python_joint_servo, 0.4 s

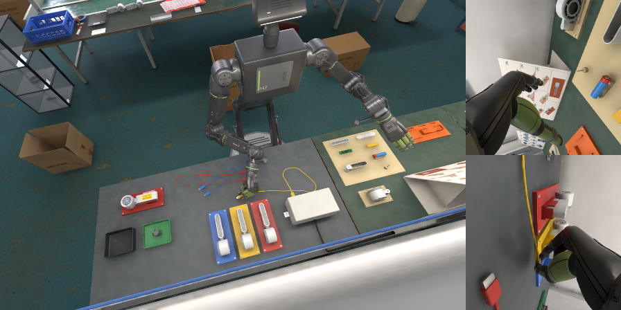R joints 11 20 -31 109 -30 -80 0, 487 -262 33, 21 -74 -63, 96 26 0, 1, tips 15 35 125, 16 57 126, 7 45 63, -10 42 57, -22 42 52. L joints 6 48 3 120 8 -84 -9, 451 494 163, 6 73 -68, -100 9 1, 96, tips 15 12 123, 21 -106 124, 4 -106 125, -13 -107 122, -28 -104 102. Torso joints 434. Base. Camera 821 -311 1043, -49 5 -87, 23 97 -7
right.servo_j([0.191, 0.350, -0.543, 1.908, -0.524, -1.396, 0.000])
right.gripper.move(0.001)
right.move_thumb(0.015, 0.035, 0.125)
right.move_index(0.016, 0.057, 0.126)
right.move_middle(0.007, 0.045, 0.063)
right.move_ring(-0.010, 0.042, 0.057)
right.move_little(-0.022, 0.042, 0.052)
left.servo_j([0.109, 0.846, 0.048, 2.091, 0.137, -1.467, -0.158])
left.gripper.move(0.096)
left.move_thumb(0.015, 0.012, 0.123)
left.move_index(0.021, -0.106, 0.124)
left.move_middle(0.004, -0.106, 0.125)
left.move_ring(-0.013, -0.107, 0.122)
left.move_little(-0.028, -0.104, 0.102)
torso.move(0.434)
base.move(0.000, 0.000, 0.000)

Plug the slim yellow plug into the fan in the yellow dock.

right.servo_j([0.204, 0.349, -0.535, 1.942, -0.509, -1.431, -0.033])
right.move_thumb(0.018, 0.045, 0.122)
right.move_index(0.018, 0.047, 0.123)
right.move_middle(0.007, 0.045, 0.064)
right.move_ring(-0.010, 0.042, 0.056)
right.move_little(-0.022, 0.042, 0.051)
